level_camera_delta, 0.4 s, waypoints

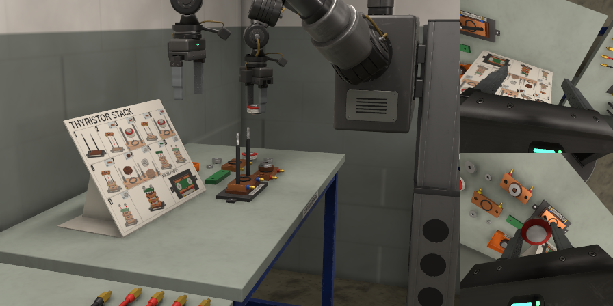R 76 252 1737, 1 100 0, 52 0 -85, 54. L -96 159 1365, 0 100 0, -32 0 -95, 110. Base. Camera 487, 0 22 98, 100 0 0

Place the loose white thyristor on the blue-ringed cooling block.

R463512418500500501490 L500500500 B500500500
